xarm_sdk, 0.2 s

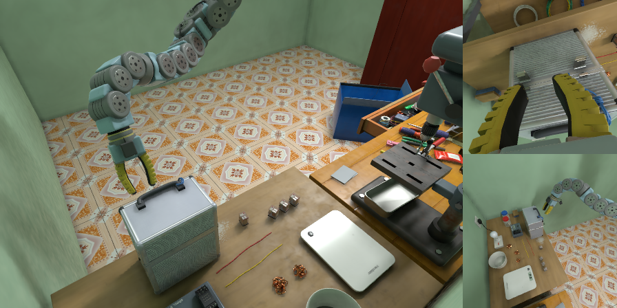R 497 -590 199, 51 -2 -86, 5 100 1, 38. Base. Camera 1074 -712 768, -62 45 -65, 60 80 -1
arm.set_servo_cartesian([496.5, -589.5, 199.1, 179.5, 30.5, 177.0])
arm.set_gripper_position(351)
base.move(0.0, 0.0, 0.0)

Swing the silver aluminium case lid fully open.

arm.set_servo_cartesian([524.5, -589.2, 191.4, 180.0, 31.9, 177.3])
arm.set_gripper_position(344)
